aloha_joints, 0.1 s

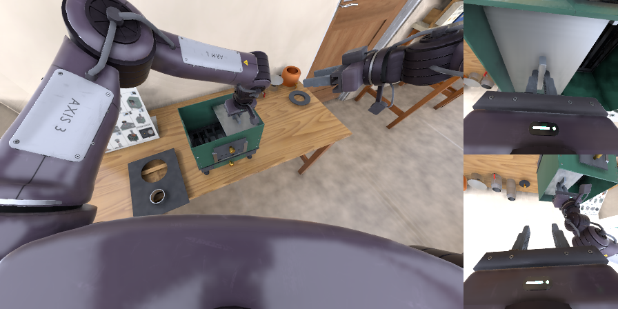R joints 102 82 -84 120 -48 13 92, 532 -209 487, 57 59 -57, -72 69 -1, 45. L joints 108 -6 -127 71 -63 8 12, 603 5 261, 34 16 -93, -43 90 0, 12. Torso joints 720. Base. Camera 123 0 754, 50 2 -87, 4 -100 0
[1.892, -0.098, -2.217, 1.235, -1.103, 0.137, 0.217, 0.11, 1.773, 1.440, -1.461, 2.100, -0.839, 0.228, 1.614, 0.41, 0.720, 0.000, 0.000, 0.000]

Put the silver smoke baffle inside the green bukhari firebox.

[1.885, -0.100, -2.219, 1.232, -1.101, 0.134, 0.218, 0.29, 1.763, 1.436, -1.469, 2.132, -0.857, 0.217, 1.488, 0.67, 0.720, 0.000, 0.000, 0.000]
